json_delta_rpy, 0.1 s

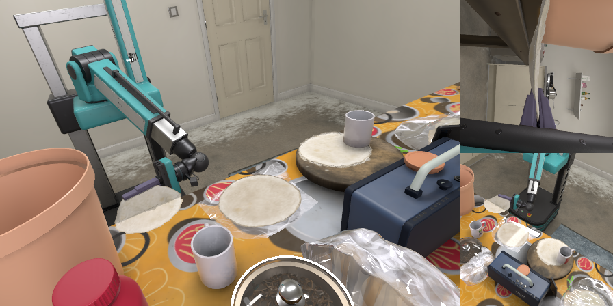R 567 -48 747, 19 -98 0, -9 -2 100, 2. Camera 1330 -21 1246, -79 35 -50, 47 87 -12

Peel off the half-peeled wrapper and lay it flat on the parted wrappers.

{"arm": {"position": {"x": -0.6, "y": 0.0, "z": 3.0}, "rotation": {"roll": 0.1, "pitch": 1.3, "yaw": 0.2}}}
